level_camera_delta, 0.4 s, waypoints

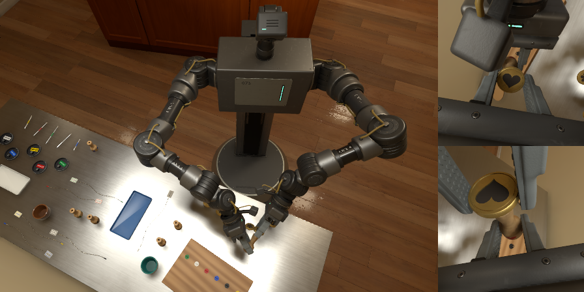R 59 1083 171, 44 64 -63, -1 -70 -72, 30. L 92 1035 218, -53 62 -58, 16 74 65, 39. Base. Camera 1275, -4 88 47, 100 4 0

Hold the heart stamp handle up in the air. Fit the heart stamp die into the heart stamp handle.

R500500500500500500470 L499502498500500500461 B500500500
